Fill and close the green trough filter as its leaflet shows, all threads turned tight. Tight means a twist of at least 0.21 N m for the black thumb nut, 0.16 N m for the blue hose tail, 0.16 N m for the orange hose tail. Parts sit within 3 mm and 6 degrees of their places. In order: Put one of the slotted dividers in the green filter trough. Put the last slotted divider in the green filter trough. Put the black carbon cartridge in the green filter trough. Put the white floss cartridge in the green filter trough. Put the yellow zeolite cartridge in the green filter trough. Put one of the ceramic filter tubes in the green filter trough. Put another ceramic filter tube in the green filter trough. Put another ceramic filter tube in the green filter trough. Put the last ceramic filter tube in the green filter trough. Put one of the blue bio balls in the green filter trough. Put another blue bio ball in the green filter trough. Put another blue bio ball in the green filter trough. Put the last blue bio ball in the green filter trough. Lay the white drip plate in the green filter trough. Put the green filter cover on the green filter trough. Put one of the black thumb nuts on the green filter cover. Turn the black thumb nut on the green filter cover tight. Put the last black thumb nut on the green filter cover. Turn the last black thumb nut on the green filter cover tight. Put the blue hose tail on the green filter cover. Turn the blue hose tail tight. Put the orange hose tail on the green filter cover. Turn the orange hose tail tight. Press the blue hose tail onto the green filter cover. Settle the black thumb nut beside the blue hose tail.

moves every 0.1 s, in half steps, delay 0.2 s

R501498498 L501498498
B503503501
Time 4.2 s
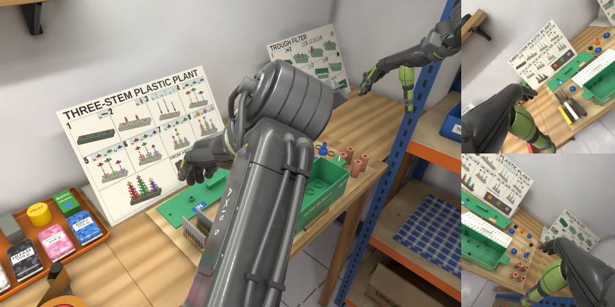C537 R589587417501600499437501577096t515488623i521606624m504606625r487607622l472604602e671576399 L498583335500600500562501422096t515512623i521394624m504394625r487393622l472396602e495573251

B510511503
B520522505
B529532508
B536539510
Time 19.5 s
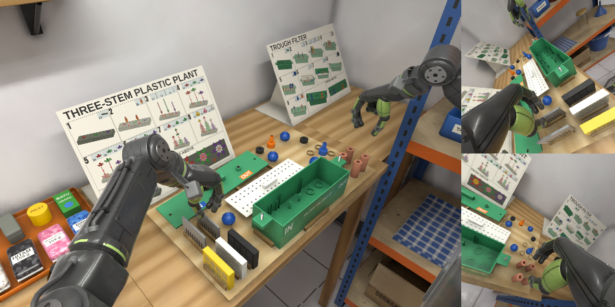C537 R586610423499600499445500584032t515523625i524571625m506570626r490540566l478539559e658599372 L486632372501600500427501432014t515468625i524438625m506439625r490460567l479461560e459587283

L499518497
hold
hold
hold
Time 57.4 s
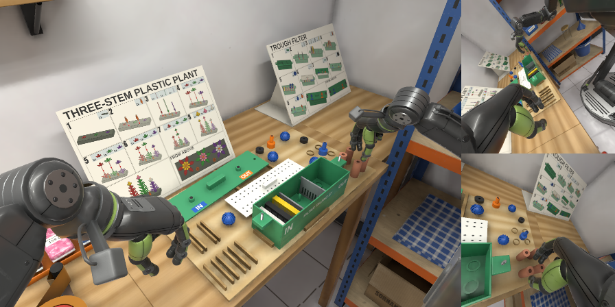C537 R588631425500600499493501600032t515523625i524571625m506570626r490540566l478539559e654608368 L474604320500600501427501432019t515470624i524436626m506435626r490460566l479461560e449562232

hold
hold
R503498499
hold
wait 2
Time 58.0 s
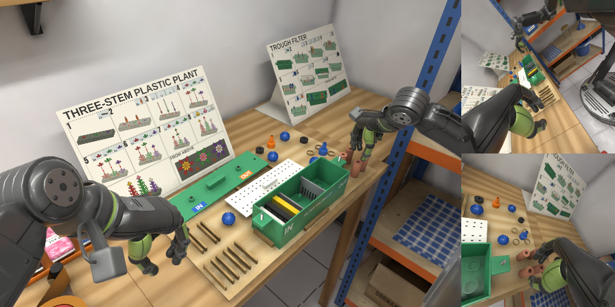C537 R588631425500600499493501600032t515523625i524571625m506570626r490540566l478539559e654608367 L474604320500600500427500432019t515470624i524436626m506435626r490460566l479461560e449562232

R501520498
R503542499
R503544499
R501530498
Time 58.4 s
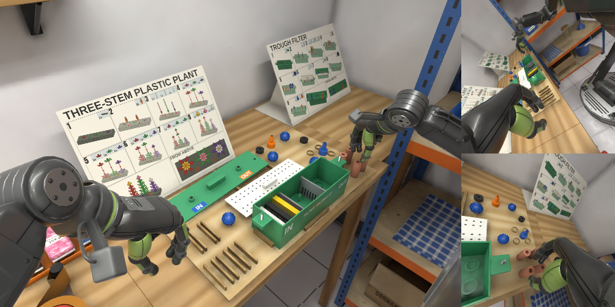C537 R588634425500600499493501600032t515523625i524571625m506570626r490540566l478539559e654608367 L474604320500600500427500432019t515470624i524436626m506435626r490460566l479461560e449562232

R501516498
hold
hold
hold
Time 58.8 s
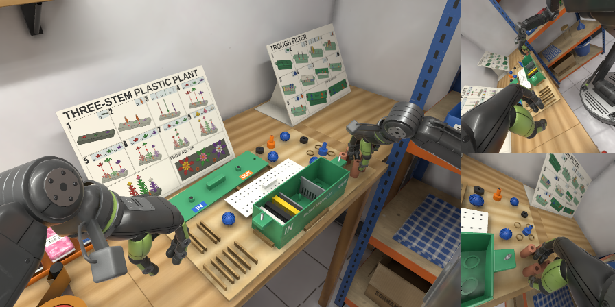C537 R588640425500600499493501600032t515523625i524571625m506570626r490540566l478539559e654611364 L474604320500600500427500432019t515470624i524436626m506435626r490460566l479461560e449562232

Rt500506499i500496500m500494499
hold
Rt500506500i500496500m500494500
Ri500496500m500495500
Rt500503500i500496500m500495500
Rt500504500i500495500m500495500
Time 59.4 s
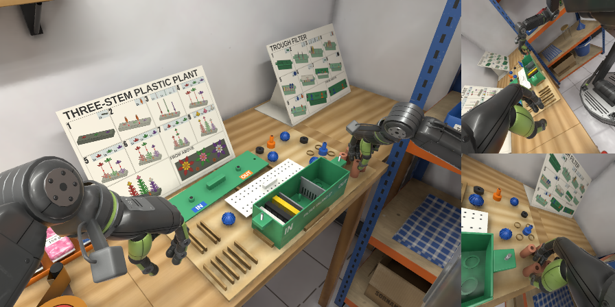C537 R588640425500600499493501600022t515528624i524567625m506565625r490540566l478539559e654611364 L474604320500600500427500432019t515470624i524436626m506435626r490460566l479461560e449562232

Rt500499500i500495500m500500499
Rt500499500i500495500m500501500
Rt500505499i500499500m500497499
Rt501511497i499499499m500495499r500501499l501500499
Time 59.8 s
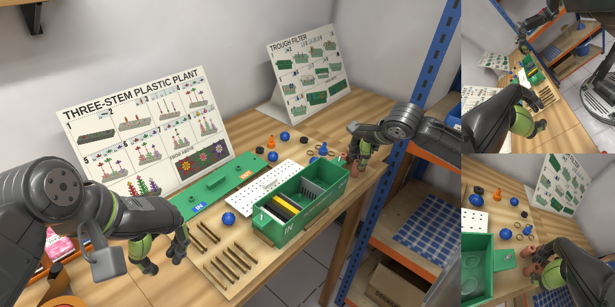C537 R588640425500600499493501600018t515529625i524562625m506561626r490540566l478539559e654611364 L474604320500600500427500432019t515470624i524436626m506435626r490460566l479461560e449562232

Rr500500497l501500497
Ri499497499
R501482498m500495498r500500497l501500497
R501454498i499495499r500500497l500500498
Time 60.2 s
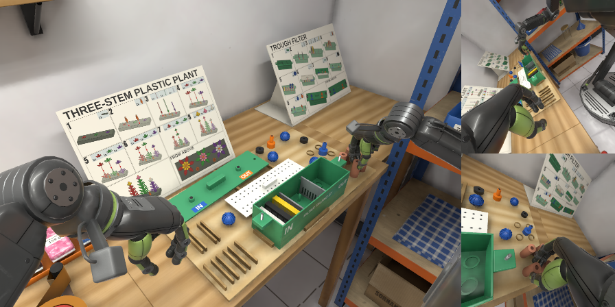C537 R588640425500600499493501600016t515531624i524562625m506561626r490540565l479539558e654611364 L474604320500600500427500432019t515470624i524436626m506435626r490460566l479461560e449562232

R496418498500498500500l500500498
R494386494500494500500t500509498r500500497l500500498
R479384484500474500500m500494498l501501498
R457408470500444500500t500510497i500495498r500500497l500501498
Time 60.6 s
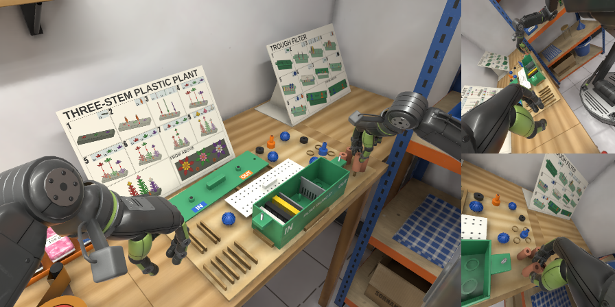C537 R588631426500600499493501600016t516531624i523562626m506561626r491540561l479539555e654608367 L474604320500600500427500432019t515470624i524436626m506435626r490460566l479461560e449562232

R440442459498424499500t500512497r499501498l500501498
R433468452499416502500
R432486454499414502500m499494497r500501499l500501499
R432492454499414502500r500501499
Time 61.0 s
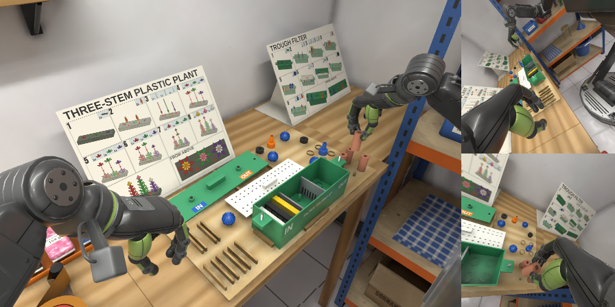C537 R580612420501600499459501591015t516531624i524562625m507560626r490540558l479540552e653600376 L474604320500600500427500432019t515470624i524436626m506435626r490460566l479461560e449562232

R432490454499414502500
R432490454498414504500 L501498498
R430490453498414504500r500501499l500501499e440508536
R430492453499414502500e420516539
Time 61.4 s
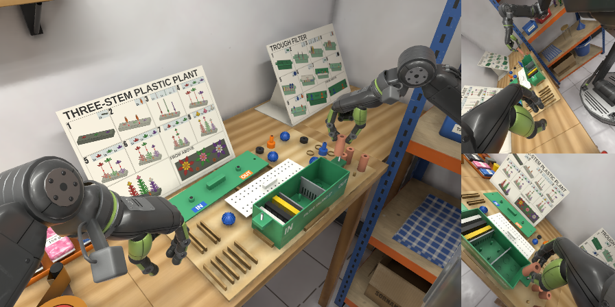C537 R565609410501600499413502549015t515531624i524562625m506560625r490541557l478541551e650597381 L474604320500600500427500432019t515470624i524436626m506435626r490460566l479461560e449562232

R431492451499414502500e405516537
R433492452497414501500
R434510453499416502500
R437542457499420502500
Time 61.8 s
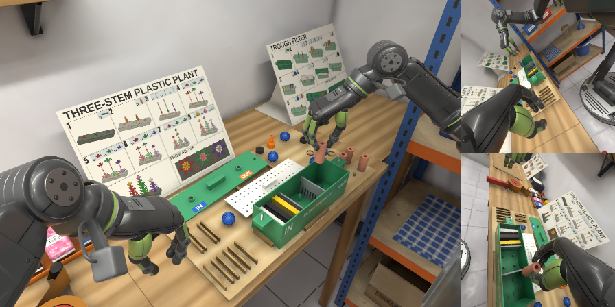C537 R551608401501600499401501487015t515531624i524562625m506560625r490542556l478542551e634599389 L474604321500600500427500432019t515470624i524436626m506435626r490460566l479461560e449562232

R451566464499438502500
R475574480500466500500
R496560491502486501500
R502528496
